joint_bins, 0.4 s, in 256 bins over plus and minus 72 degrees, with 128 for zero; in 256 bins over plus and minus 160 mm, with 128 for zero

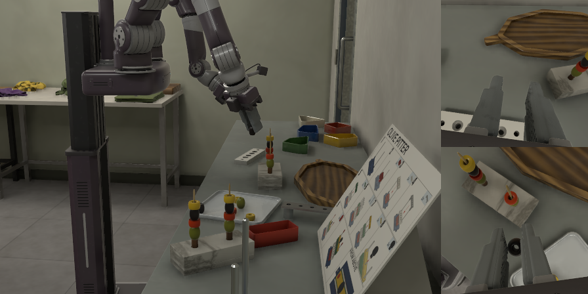R joints 47 37 23 92 50 38 51, 424 -422 1053, 36 30 -88, 64 -77 1, 19. L joints -46 13 71 83 25 -43 173, 428 -104 1050, 74 -35 -57, -44 -90 -1, 28. Torso joints 872. Base. Camera 310 -1877 1347, 1 97 -24, 100 -1 0

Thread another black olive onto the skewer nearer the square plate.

117 126 128 129 134 122 138 46 128 128 128 128 128 128 128 75 128 128 128 128
